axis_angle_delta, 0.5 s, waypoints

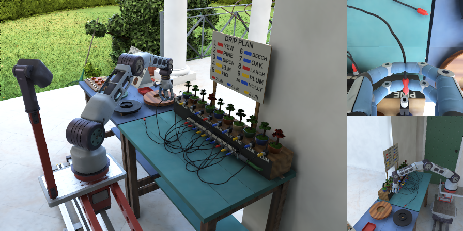R 638 -649 135, 0 -1 -100, 100 -2 0, 0, tips 19 -6 131, 18 7 130, -18 12 130, -18 -11 130. Base. Camera -830 299 915, 73 -50 -46, -56 -83 0

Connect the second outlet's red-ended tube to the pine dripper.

position: 0.0 -2.0 -0.9; rotation: 0.11 -0.04 -0.99 1.9; gripper: 0.0; thumb: 0.0 1.6 -1.2; index: 0.0 -2.3 -1.8; middle: 0.0 -2.2 -1.6; ring: 0.0 2.2 -1.5
base: 0.0 0.0 0.0
